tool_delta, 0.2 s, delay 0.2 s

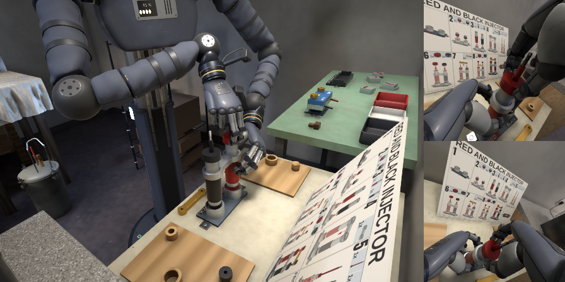R 30 280 545, 1 100 0, 34 0 -94, 35, tips 15 23 124, 23 73 125, 6 72 125, -10 43 56, -22 42 51. L 35 370 545, -67 57 -47, -57 0 82, 30, tips 15 -24 124, 24 -68 125, 6 -69 125, -10 -43 56, -22 -41 51. Base. Camera 475, -3 47 88, 100 6 0

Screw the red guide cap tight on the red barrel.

R500501500501499439505t500497500i500503500m500503500r500500500l501499501 L497500501500500500485t501472491i498515496m499515495r500500500l501501500 B500500500
